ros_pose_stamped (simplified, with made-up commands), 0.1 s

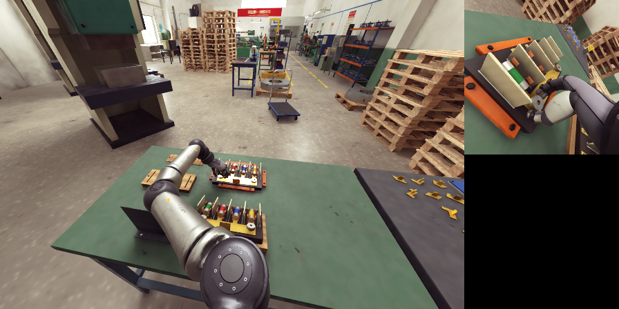R 219 -623 889, 0 0 -100, -100 -6 0, 34, tips 11 16 104, 20 63 105, 5 63 105, -9 34 53. Base. Head -80 38. Camera 66 -88 1456, 14 -78 -62, -98 -17 0
pose: {position: {x: 0.2194, y: -0.6233, z: 0.8887}, orientation: {x: -0.727, y: 0.687, z: -0.001, w: 0.002}}
gripper: {position: 0.0345}
thumb: {thumb_x: 0.0114, thumb_y: 0.0156, thumb_z: 0.1041}
index: {index_x: 0.0200, index_y: 0.0625, index_z: 0.1052}
middle: {middle_x: 0.0049, middle_y: 0.0627, middle_z: 0.1053}
ring: {ring_x: -0.0086, ring_y: 0.0341, ring_z: 0.0527}
base: {forward: 0.0000, left: 0.0000, turn_left: 0.000}
head: {pan: -1.396, tilt: 0.662}

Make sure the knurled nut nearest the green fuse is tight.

pose: {position: {x: 0.2186, y: -0.6233, z: 0.8888}, orientation: {x: -0.800, y: 0.600, z: 0.003, w: -0.001}}
gripper: {position: 0.0338}
thumb: {thumb_x: 0.0118, thumb_y: 0.0158, thumb_z: 0.1041}
index: {index_x: 0.0197, index_y: 0.0623, index_z: 0.1053}
middle: {middle_x: 0.0050, middle_y: 0.0623, middle_z: 0.1053}
ring: {ring_x: -0.0086, ring_y: 0.0341, ring_z: 0.0546}
base: {forward: -0.0001, left: -0.0001, turn_left: 0.000}
